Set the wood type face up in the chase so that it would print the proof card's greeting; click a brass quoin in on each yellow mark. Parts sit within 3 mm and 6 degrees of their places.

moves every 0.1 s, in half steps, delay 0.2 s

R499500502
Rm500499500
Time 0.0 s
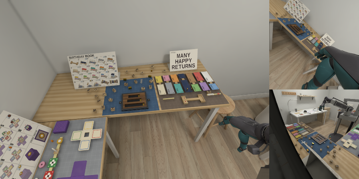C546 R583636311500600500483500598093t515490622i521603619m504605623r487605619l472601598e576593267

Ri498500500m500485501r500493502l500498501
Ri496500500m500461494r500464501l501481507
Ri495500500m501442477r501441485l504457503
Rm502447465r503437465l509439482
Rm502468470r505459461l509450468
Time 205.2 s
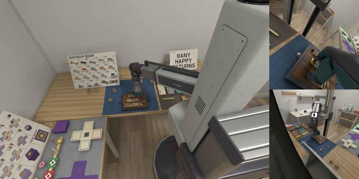C546 R489696428502599513503513401018t515523622i515575623m506536587r491531578l482532570e501638431

R522468563497552501500
R530476578496566501500
R533482588495574502500
R536488591496578505500
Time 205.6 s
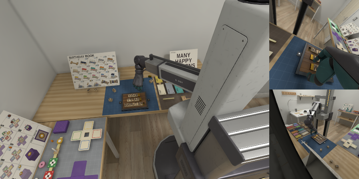C546 R493688439506599510470512405020t515520622i515575623m506536587r491531578l482532570e509632440

R536496591498578506500
R536500591499578504500
R536502589499578504500
R536506589501578504500
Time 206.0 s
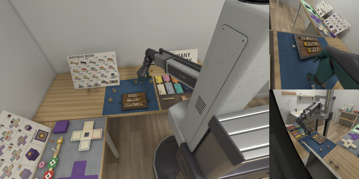C546 R502686461507600502417507445020t515520622i515575623m506536587r491531578l482532570e531631456

R536510589502576505500
R536518589502576505500
R535524582504572506500
R527528567505558504500
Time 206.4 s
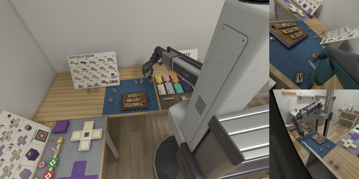C546 R509688478504600498400503494020t515520622i515575623m506536587r491531578l482532570e541632461

R521528550504544501500
R514522532504530501500
R507514515504516501500
R502506505
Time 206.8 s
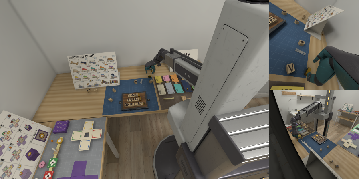C546 R514693491500600499406501534020t515520622i515575623m506536587r491531578l482532570e548637463

R501502503
hold
hold
hold
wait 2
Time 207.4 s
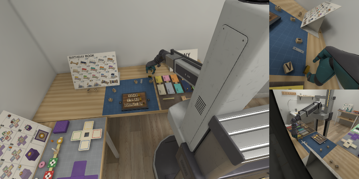C546 R514695493500600500408500538020t515520622i515575623m506536587r491531578l482532570e549639462

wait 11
R500506500498498499500
R500514500
R500520500500498500500
R500522500500498500500t500502500i500492499
R502524501500498500500t500505500i500489499
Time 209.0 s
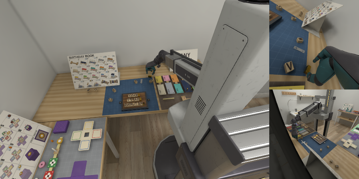C546 R514697492500600500407500537020t515520622i515575623m506536587r491531578l482532570e549641462

R502522501
R501516503t500505500i500497500
R501510503t500504500i500504500
R502506501t500504499i500499500m500500499
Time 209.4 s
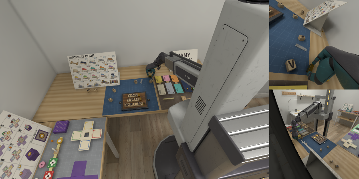C546 R514701492500600500407500536012t515524622i515565623m506536587r491531578l482532570e549644463

Rt500510497i501491498m500499496r500499496l501500498
Rt501515495i502482496m500498496l502499496
Rt502516495i503483496m500498496r500499496
Rt502517495i503483496m500498496r500499496l502499496
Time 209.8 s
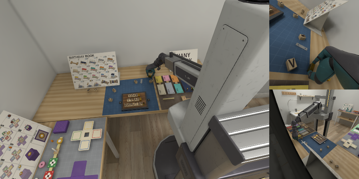C546 R514703492500600500407500536008t515527621i515565623m506535584r491531576l482532568e549646463

Rm501498496r500499496l501499496
Rm501499496r500499496
Rm501499496r500499496l501500496
Rm500499496r500499496l501500497
